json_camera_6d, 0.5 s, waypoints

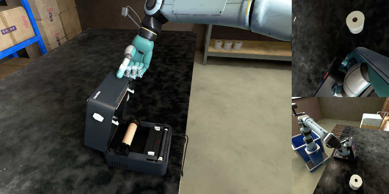R -89 -64 624, -42 83 -37, -17 33 93, 35, tips 17 20 148, 18 94 149, 7 53 75, -12 51 66, -26 50 61. Camera 585, -4 -80 -59
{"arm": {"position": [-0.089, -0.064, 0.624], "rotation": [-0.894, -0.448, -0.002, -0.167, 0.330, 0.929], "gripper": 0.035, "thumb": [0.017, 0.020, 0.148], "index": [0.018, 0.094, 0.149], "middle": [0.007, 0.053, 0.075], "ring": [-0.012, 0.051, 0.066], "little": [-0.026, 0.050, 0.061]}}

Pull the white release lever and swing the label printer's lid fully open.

{"arm": {"position": [-0.164, -0.063, 0.643], "rotation": [-0.801, -0.464, 0.380, 0.181, 0.417, 0.891], "gripper": 0.021, "thumb": [0.022, 0.049, 0.141], "index": [0.021, 0.066, 0.143], "middle": [0.007, 0.053, 0.075], "ring": [-0.012, 0.052, 0.066], "little": [-0.025, 0.050, 0.061]}}
